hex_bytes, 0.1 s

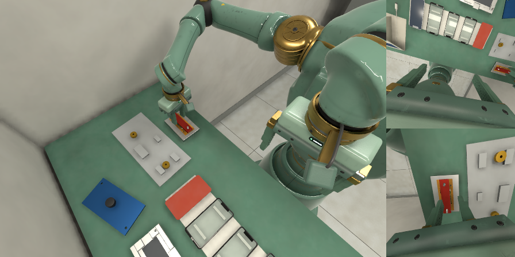R -81 570 447, 0 100 0, -65 0 -76, 35. L 167 330 146, 0 100 0, -69 0 72, 110. Base. Camera 657, -4 82 57, 100 5 0

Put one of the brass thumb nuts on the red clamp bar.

82C8EC7E88018015C0A51800800800800800800000800800800
